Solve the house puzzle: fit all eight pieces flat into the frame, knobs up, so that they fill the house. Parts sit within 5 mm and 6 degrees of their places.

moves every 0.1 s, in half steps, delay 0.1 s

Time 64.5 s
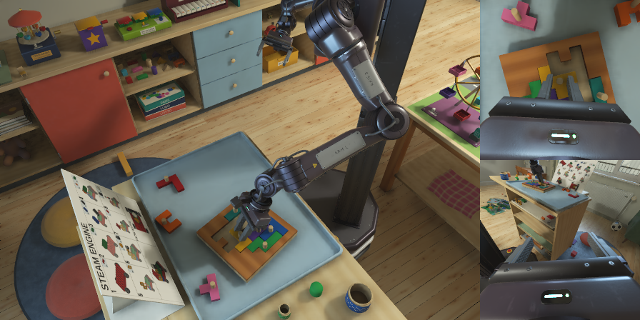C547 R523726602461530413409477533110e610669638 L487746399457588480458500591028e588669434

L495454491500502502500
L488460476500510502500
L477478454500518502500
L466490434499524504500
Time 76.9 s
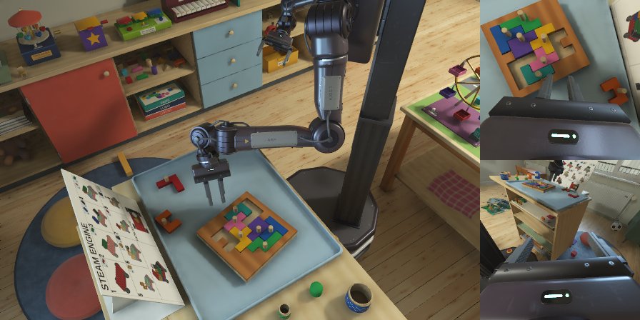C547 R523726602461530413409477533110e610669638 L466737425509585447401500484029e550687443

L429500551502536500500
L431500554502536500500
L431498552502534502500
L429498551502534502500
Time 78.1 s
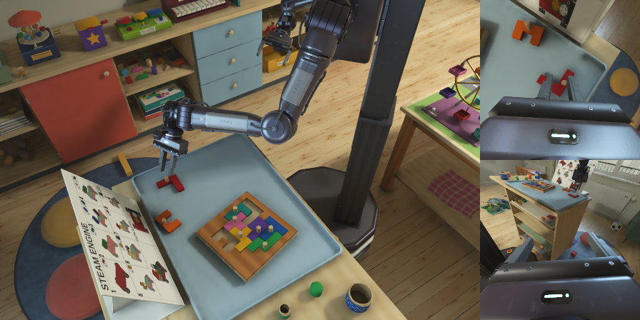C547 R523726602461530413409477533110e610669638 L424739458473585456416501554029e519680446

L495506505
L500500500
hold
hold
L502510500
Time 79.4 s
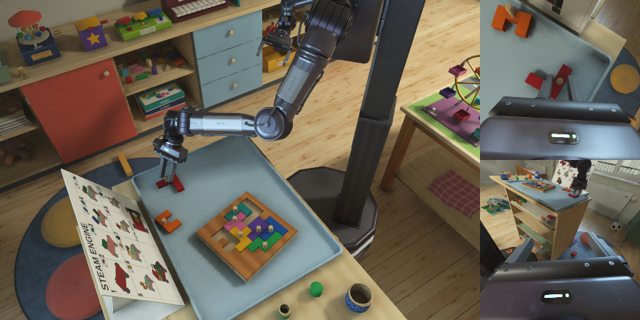C547 R523726602461530413409477533110e610668638 L422750459471586457417500556029e515678447

hold
L502498498500502500487
hold
L502498500500500500500
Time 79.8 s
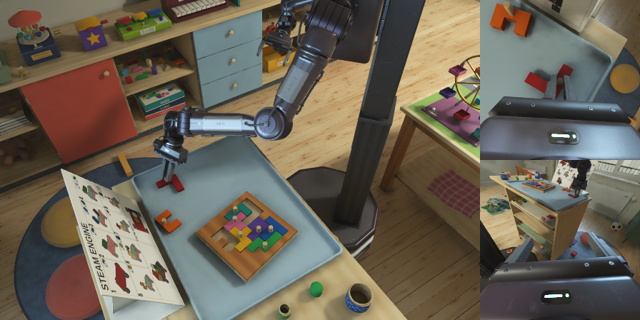C547 R523726602461530413409477533110e610668638 L422750459471586457417500557012e515678446

hold
hold
hold
L502488498
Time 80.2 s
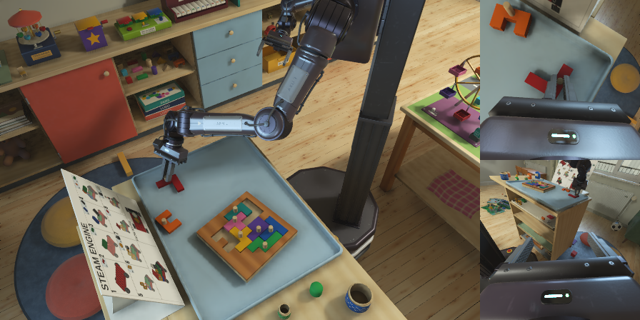C547 R523726602461530413409477533110e610668638 L422750459471586457417500556012e515678447

L504474499
L507452497500502500500
L513438496500506500500
L528436488500514500500
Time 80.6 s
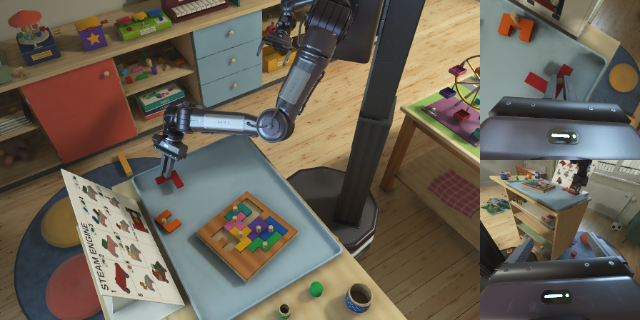C547 R523726602461530413409477533110e610668638 L423741459470586458419500558012e519679445

L544444479500522500500e561514475
L557464471500528500500
L568484468500532500500
L570494469500534500500
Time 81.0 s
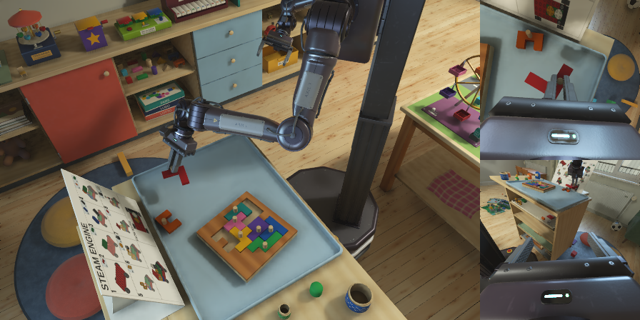C547 R523726602461530413409477533110e610668638 L435733453462585465432500574012e535680436

L568498468498536500500
L568500468498536500500
L570500471500534498500e570436432
L572500471502534498500e570430442
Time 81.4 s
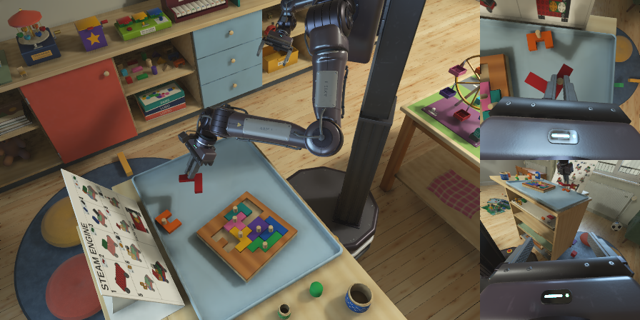C547 R523726602461530413408477533110e610668638 L448733447454585475452500588012e547671423

L573500471500536500500e573422451
L573500473500536500500e578432468
L571500473500534500500e592460497
L572500471500534500500e600482520
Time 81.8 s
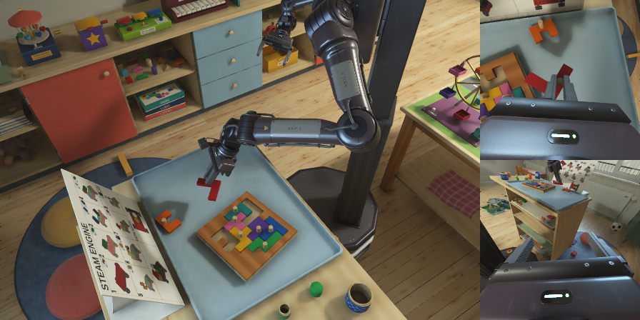C547 R523726602461530413409477533110e610669638 L465733440449586490481500598012e569654413

L574500469500536500500e600488532
L574500469498536500500e591492539
L573500471498534500500e580494543
L573500471500534500500e568494543
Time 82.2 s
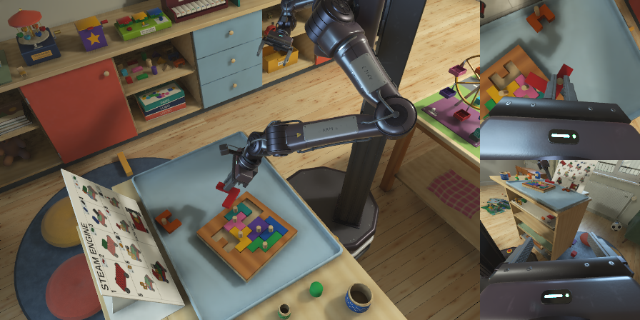C547 R523726602461530413409477533110e610669638 L479732434448586502505501600012e585652419

L572500471500534500500e555492537
L563502474500530500500e540496531
L550506480500524500500e526504526
L532516487500516500500e512518524
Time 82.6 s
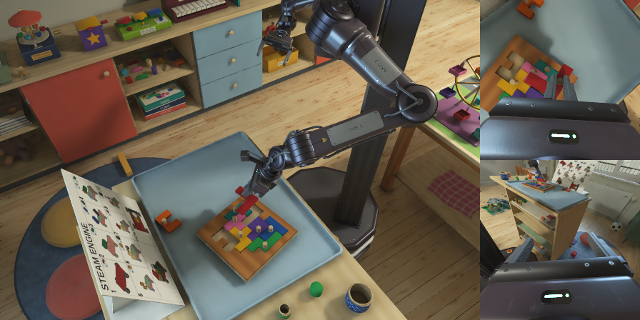C547 R523726602461530413409477533110e610669638 L494733428450585514528501596012e598650427

L515522494e502530525
L504520499500502498500e497530520
L502516500e496524514
hold
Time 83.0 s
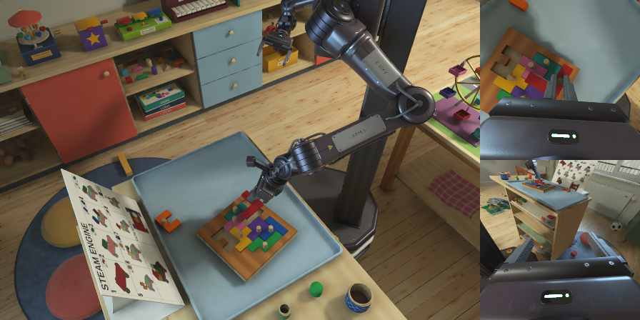C547 R523726602461530413409477533110e610669638 L496737427451586517534500594012e600657433

hold
hold
hold
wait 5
L502506498e499510508
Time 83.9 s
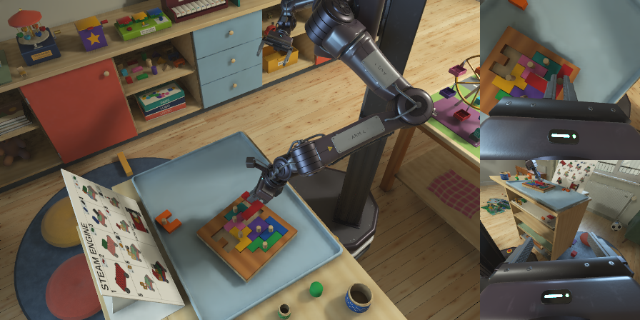C547 R523726602461530413409477533110e610669638 L497738427451586517534500594012e600657433

L502512498e498518514
L500516498e495522515
L500518498e494522515
L502518498
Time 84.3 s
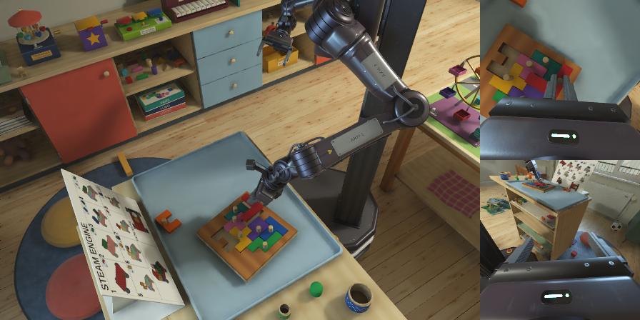C547 R523726602461530413409477533110e610669638 L496741427451586517534500594012e599660435

L502516500
L502514500
L500512500
L500510500
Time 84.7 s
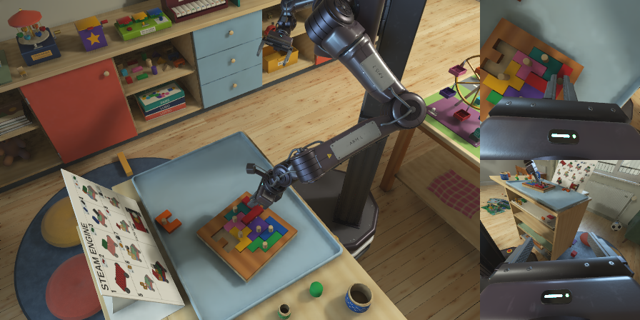C547 R523726602461530413409477533110e610669638 L497744427452586517534500594012e598663437

L502508498
L502508498
L502506500
hold
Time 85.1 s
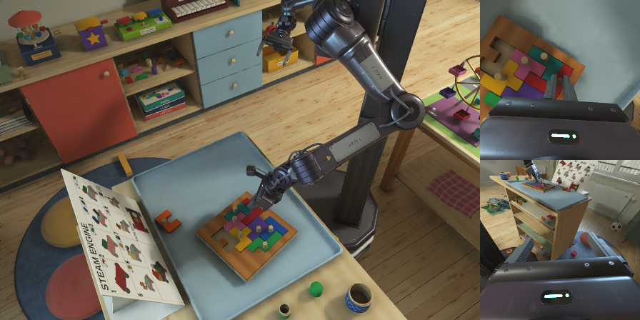C547 R523726602461530413409477533110e610669638 L496746427451586517534500594012e597663437

hold
hold
L502500498500500500516
hold
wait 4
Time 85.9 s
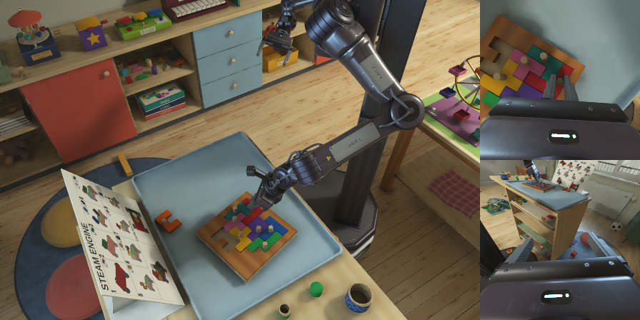C547 R523726602461530413409477533110e610669638 L496747427451586517534500594022e597663437

hold
hold
L500492500
L500480500
L498468498
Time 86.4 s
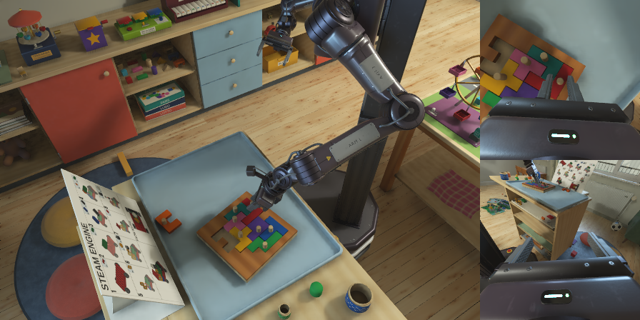C547 R523726602461530413409477533110e610669638 L496746427452586517534500594028e598663437

L494458497500502502500e502498498
L476460496500504502500e484518501
L455478493500504500500e458528485
L431492487502506500500e437522464
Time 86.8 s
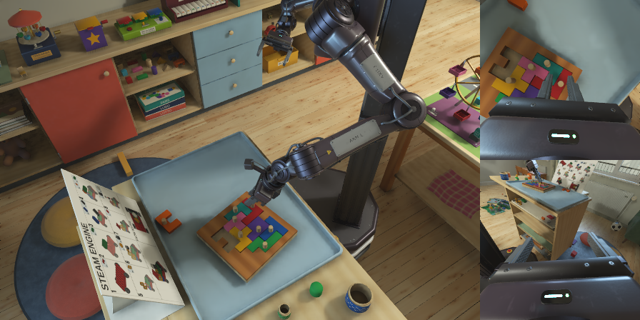C547 R523726602461530413409477533110e610669638 L494738427451585518535501594028e597664436

L415498484502510500500e420518453
L409498483500510500500e413510450
L409498483500508500500e409498447
L409498483500510502500
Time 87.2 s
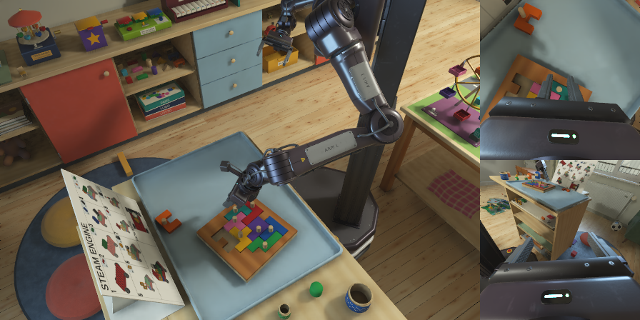C547 R523726602461530413409477533110e610669638 L476737424452585521541500591028e580668427

L409498483500510502500
L409498485500508500500
L409498485500508500500
L411498486500510502500e396488489
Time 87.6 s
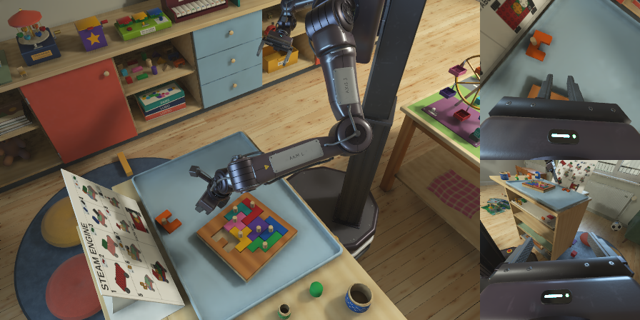C547 R523726602461530413409477533110e610669638 L455737421454585525547500588028e558666419

L411498486500510502500e393486499
L415502484500508502500
L425510486500508502500
L443512489500506500500
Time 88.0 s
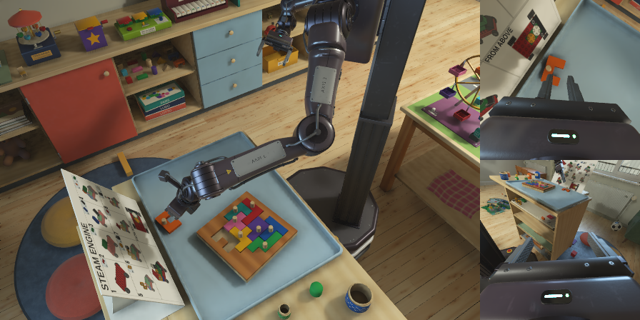C547 R522726602461530413409477533110e610668638 L435738418455585529554500584028e535662418

L465508492
L486506498
L498500500500500502500
hold
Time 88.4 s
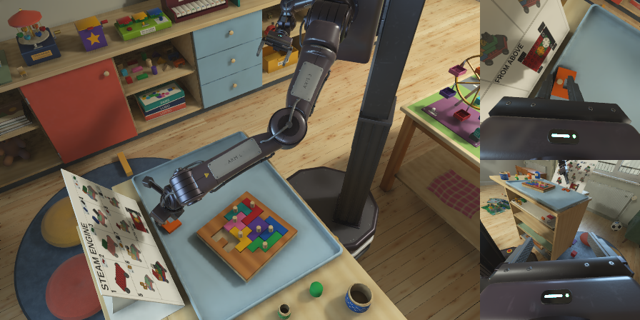C547 R522726602461530413408477533110e610668638 L425741416456585530556499583028e522660422

L504498501
hold
hold
L504498503
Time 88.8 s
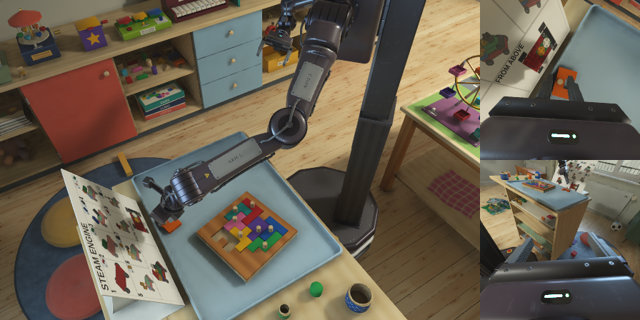C547 R523726602461530413409477533110e610668638 L425741416456585530556500583028e522660422

L503496505
hold
hold
hold
L504508503
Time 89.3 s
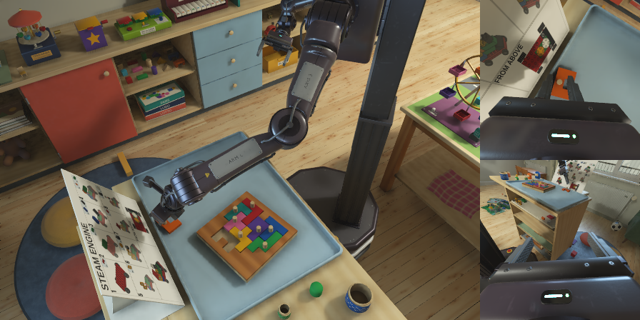C547 R523726602461530413409477533110e610668638 L425741416456585530556500583028e522660422

L504520503
L504528503498500500500
L504530503
L504526503
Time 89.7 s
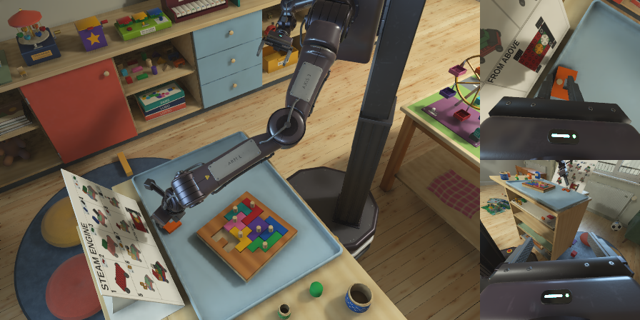C547 R523726602461530413409477533110e610668638 L426746417456585529556500583028e520661424

L504520503500500500479
L502510500e488494502
L502506500e490492498
hold
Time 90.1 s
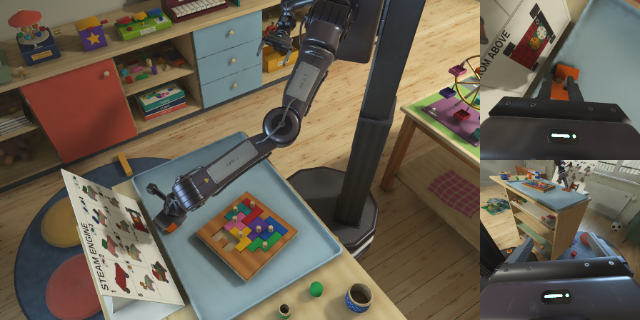C547 R522726602461530413409477533110e610668638 L426750417456585529556500583028e518661425

hold
hold
L504496501500500500494
L504496501500500500494
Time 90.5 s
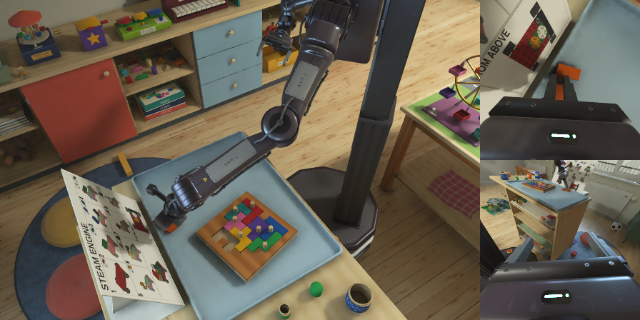C547 R523726602461530413409477533110e610668638 L426750417456585529556500583013e518661425

hold
L502498502
hold
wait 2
L504486501
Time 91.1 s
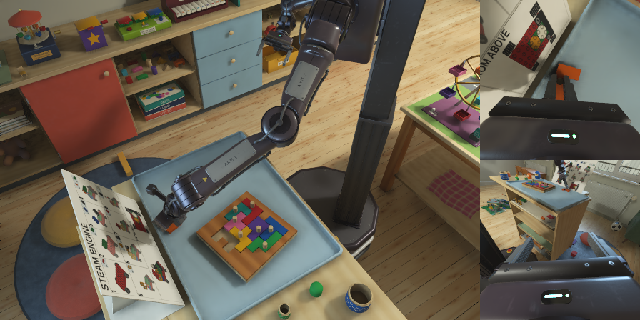C547 R523726602461530413409477533110e610668638 L426750417456585529556500583013e518661425

L504470501
L504450501500498500500e525478472
L506436499500494500500e534474465
L510436500500486500500
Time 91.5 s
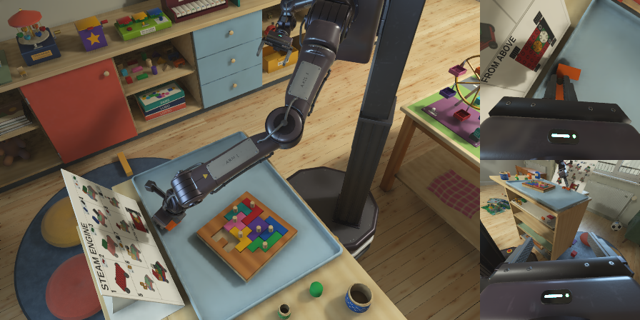C547 R522726602461530413408477533110e610668638 L426745416456585529555500583013e522658421

L515444496500478500500
L517462495500470500500
L517480493502466502500
L520492491500462502500
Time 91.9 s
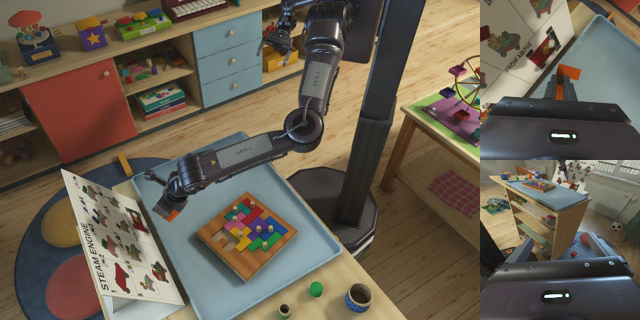C547 R523726602461530413409477533110e610669638 L428733415452585521541500591013e532656415

L522496489500462500500e541528509
L522498489500462500500
L522500489500462500500
L520498491500464500500
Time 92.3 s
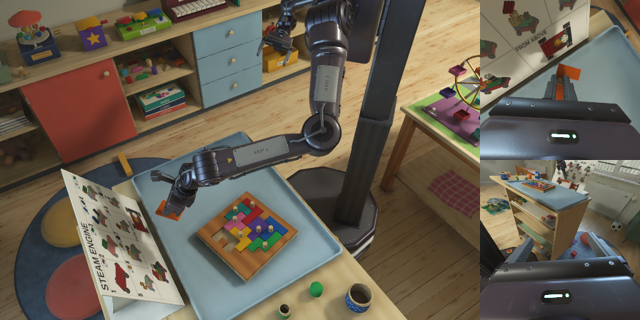C547 R523726602461530413409477533110e610668638 L432732413448585507513500599013e542661416

L522498491500464500500
L522500489500462500500
L522498489500462500500
L524498492498464500500
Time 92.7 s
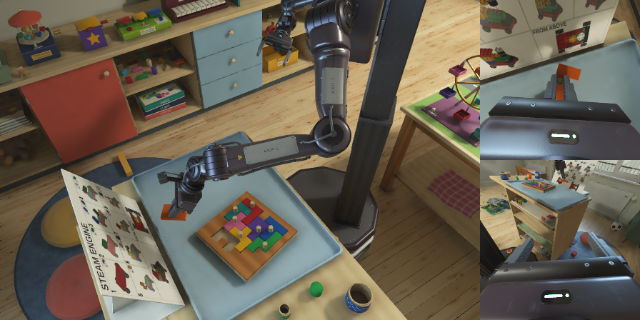C547 R523726602461530413409477533110e610668638 L437732411448585492484500599013e549665418

L524500492498464500500e516522517
L524498490500462500500e513524520
L524498492500462500500
L524498492500464500500
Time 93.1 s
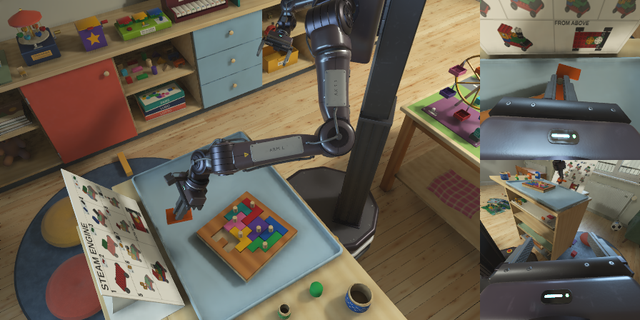C547 R523726602461530413409477533110e610668638 L442732408454585475453500588013e553670422

L524498492500464502500
L524498490500462500500
L526500492500462500500
L526498492500464500500e500526526
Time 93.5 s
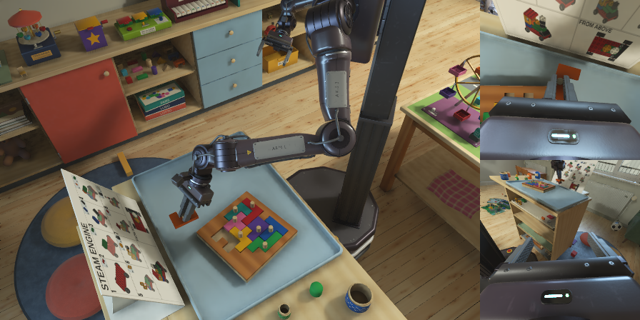C547 R523726602461530413409477533110e610668638 L446732406461585465433500574013e554673425

L526498492500462500500e499530532
L526498492500462500500e496524528
L526498492498462500500e495518521
L526498492498464500500e493516519
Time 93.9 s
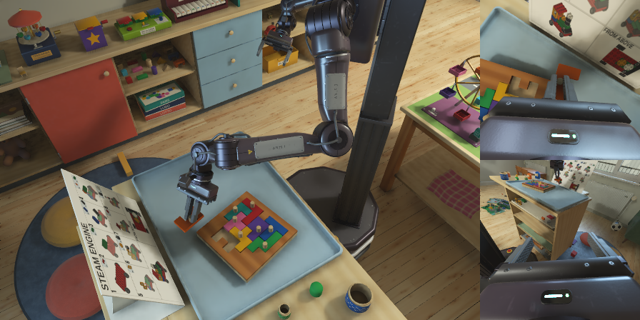C547 R523726602461530413409477533110e610668638 L452732404475585454412500548013e554680432

L527500494500464500500e491514517
L527498494500462500500
L528498492500462500500
L525498494500464500500
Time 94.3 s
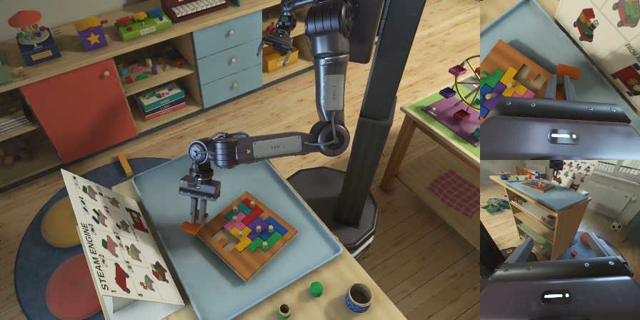C547 R523726602461530413409477533110e610669638 L458732402489585448402500521013e552683436

L527500494500464500500
L527500494500462500500
L527498494500462500500
L525498496500462500500
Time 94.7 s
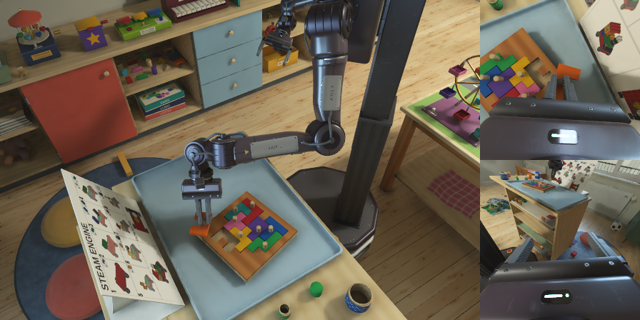C547 R523726602461530413409477533110e610669638 L463732401504585448400500492013e549684439

L527498496500462500500
L527498496500464500500
L527498496500464500500
L527500496498462500500
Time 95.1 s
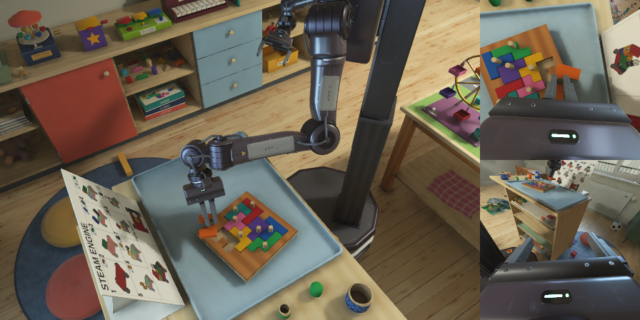C547 R523726602461530413409477533110e610669638 L469732400519585451407500464013e547686441

L525498496498462500500
L525498496500464498500
L525498498500464500500
L525498498500462500500
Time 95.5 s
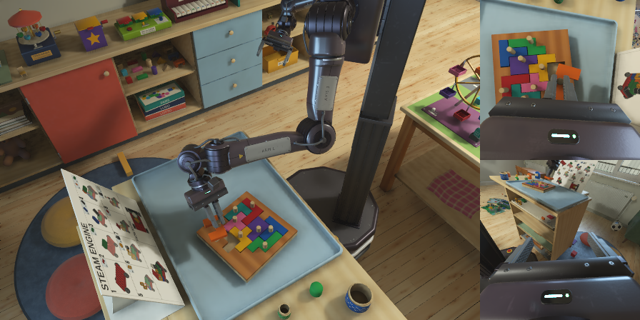C547 R523726602461530413409477533110e610669638 L474732399531585457419500442013e544686442

L525498498500464500500
L522500500500468500500
L518504499500476500500
L512514500500486500500
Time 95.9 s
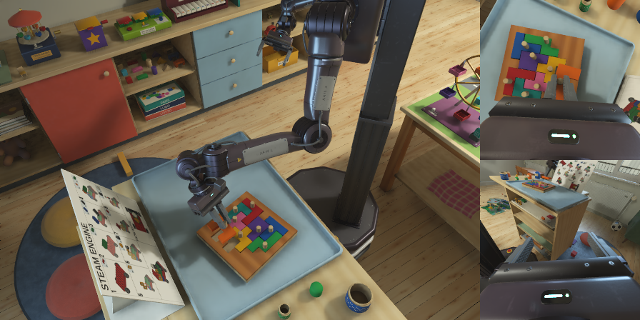C547 R523726602461530413409477533110e610669638 L478732399541585467437500422013e542686443

L506520501500492500500
L502520500
L500514498
hold
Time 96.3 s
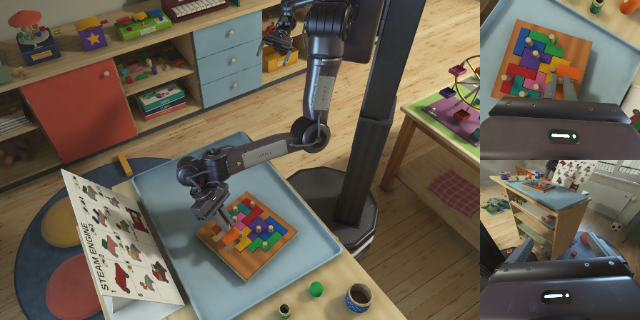C547 R523726602461530413409477533110e610669638 L480737399544585470444501417013e541686444

L502500500
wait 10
L502498498
hold
hold
hold
hold
hold
hold
L500506500
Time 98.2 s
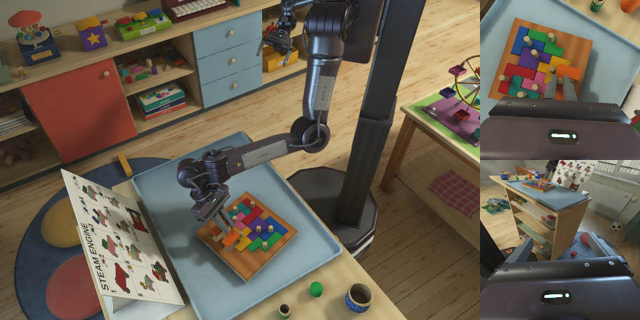C547 R523726602461530413409477533110e610669638 L480737399544585470443501418013e541686444

L500512500
L500516500
L500518500
L502518500
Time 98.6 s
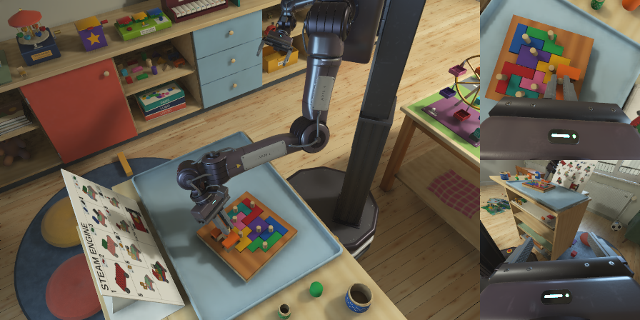C547 R523726602461530413409477533110e610669638 L480741399544585470443501418013e540686444

L502516500
L502512500
L502510500
L502510500
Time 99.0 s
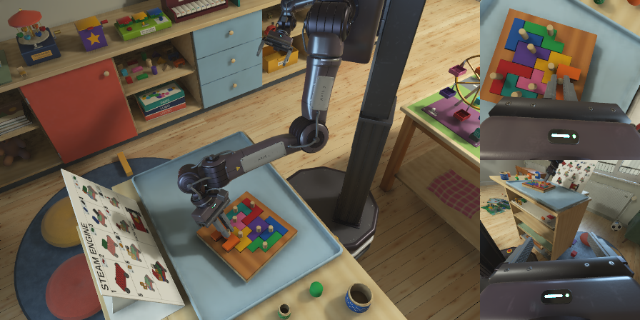C547 R523726602461530413409477533110e610669638 L479744399544585470443501418013e540686444

L502510500
L502506500
L502504500
hold
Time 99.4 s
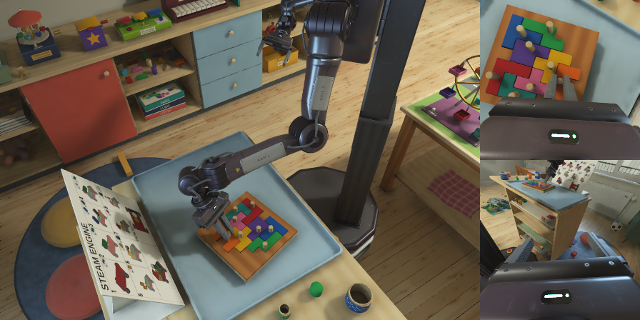C547 R523726602461530413409477533110e610669638 L479746399544585470443501418013e540686444

L502500500
hold
hold
L502500500500500500516
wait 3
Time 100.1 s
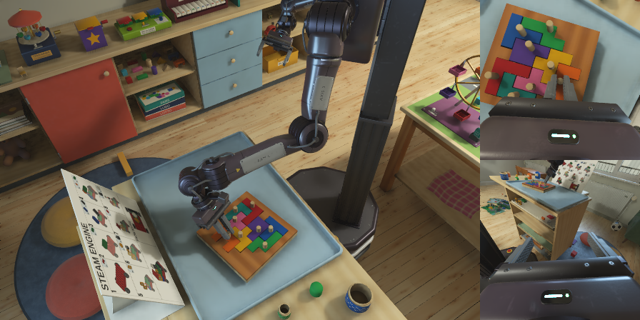C547 R523726602461530413409477533110e610669638 L480746399544585470443501418013e540686444

hold
hold
L502492500
L502482500
